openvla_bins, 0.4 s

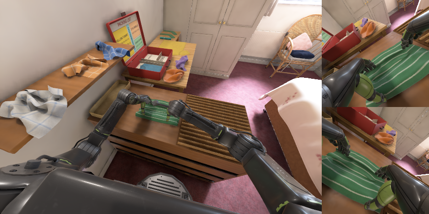R 54 42 698, -14 60 79, 25 -75 61, 88, tips 15 -4 124, 21 98 126, 4 98 125, -12 98 122, -27 95 107. L -93 6 727, 14 67 73, -34 73 -60, 88, tips 15 5 124, 21 -98 125, 4 -99 125, -13 -98 122, -28 -96 107. Base. Head 12 50. Camera 1316, 0 -64 -77

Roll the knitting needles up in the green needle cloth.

125 136 122 128 128 128 234 128 128 128 128 128 128 128 128 128 128 128 128 128 128 128 125 135 122 128 128 128 234 128 128 128 128 128 128 128 128 128 128 128 128 128 128 128 128 128 128 128 128
